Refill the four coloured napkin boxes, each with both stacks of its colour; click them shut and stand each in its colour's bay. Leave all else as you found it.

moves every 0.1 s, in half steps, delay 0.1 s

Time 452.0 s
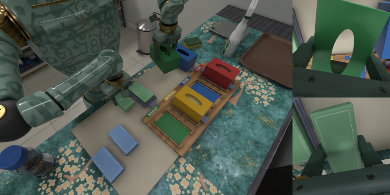C556 R470634337500600500431500428055e421573284 L519614385500600500587500549082e547565452

R520496477
hold
R500500500
hold
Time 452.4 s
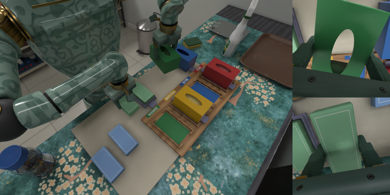C556 R474633333500600500431500428056e420571284 L519614385500600500587500549082e547565452

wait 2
R514498523
R533496546
R548496565
R555496576
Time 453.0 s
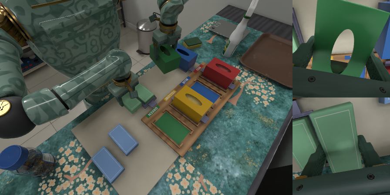C556 R477633338500600500431500428056e426571287 L519614385500600500587500549082e547565452

R548498567
R537502551
R522508532
R511512517
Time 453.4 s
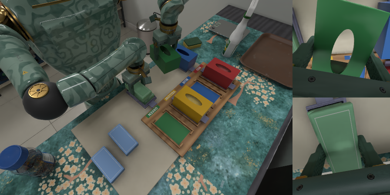C556 R488633352499600500431499428056e440572298 L519614386500600500587500549082e547565452

R504514506
R500516502500500500523
R500512500
hold
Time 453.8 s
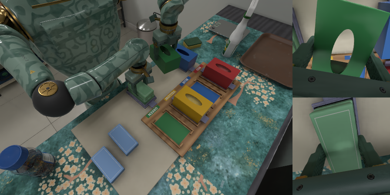C556 R489635354500600500431500428056e441574300 L519614385500600500587500549082e547565452

hold
R498498500
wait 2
R506478494
R511460483500502500500 L496498498
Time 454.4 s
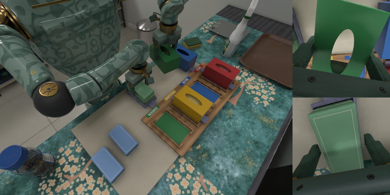C556 R489636354500600500431500428079e441575300 L519614385500600500587500549082e547565452

R507462454506512502500 L483500481500496500500
R499472430512526505500 L467502462500490500500
R490488415516534507500 L450502440500484500500
R484500411517538509516 L439502428500480500500
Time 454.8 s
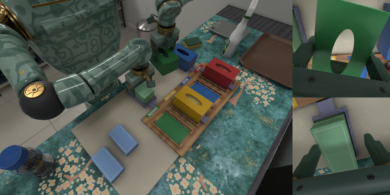C556 R491629345498600504424501435079e436571295 L515615381500600500585500552082e548565445

R480508410517538509500 L433504423500480500500
R476512412515538509500 L433504423498480500500e483498391
R474514416515538509500 L435504425498480500500e475500396
R473514420515538509500 L441506430498480500500e470500408
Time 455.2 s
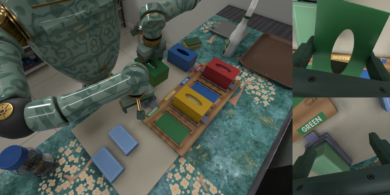C556 R488630327495598517410503457095e423574286 L503616367500600501578499563082e546563421

R478512436514530507500 L453510447498486500500
R485508457510520505500 L468516468
R493502480504510502500 L485524485
R498500494 L496534496
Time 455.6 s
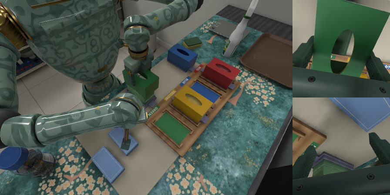C556 R482633311495595531402501483095e413577282 L491618353501600500569499572082e540564405

L498542502
L498546502
L500544500
L500538500
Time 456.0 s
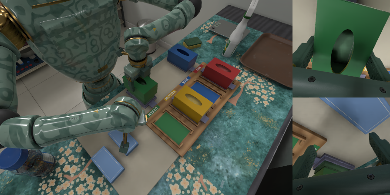C556 R482633310495595531401500484095e412577282 L490628352500600500569500572082e540571405

L498526502e498528504
L498516502
L500508502
hold
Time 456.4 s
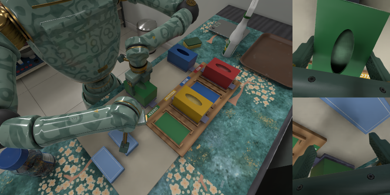C556 R482633310495595531401500484095e413577281 L490634352500600500569500572082e539577405

hold
L498508500
L498518500
L500522500
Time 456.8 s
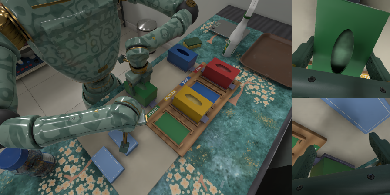C556 R482633310495595531401500484095e413577281 L490635352500600500569500572082e539577406

L500522500
L500524500
hold
hold
